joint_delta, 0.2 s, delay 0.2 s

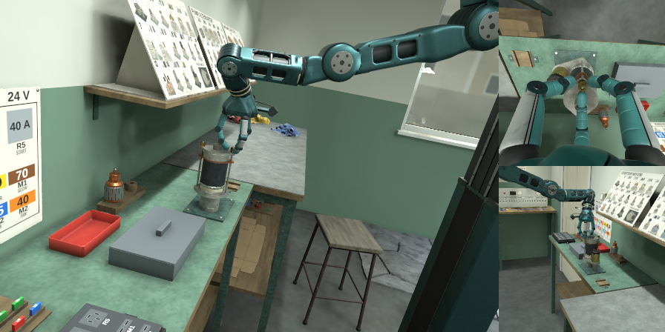R joints -12 61 28 -33 -112 -58, 612 54 216, 0 0 -100, 44 90 0, 23, tips 0 -20 152, 17 10 152, -17 10 152. Torso joints 813. Base. Camera 438 954 462, 12 -94 -31, -97 -19 18

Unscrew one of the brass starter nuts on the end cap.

R500500500500501499489t500507500i494497500m505497500 B500500500
